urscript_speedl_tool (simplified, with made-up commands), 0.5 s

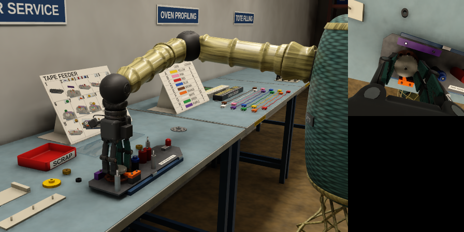R -162 421 1014, 0 100 0, 49 0 87, 52. Base. Camera 488, 0 25 97, 100 -2 0

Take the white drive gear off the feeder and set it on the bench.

speedl(in_tool([0.019, 0.005, -0.065, 0.00, 0.00, 0.00]), a=5)
rq_move(160)
set_base([0.000, 0.000, 0.000])
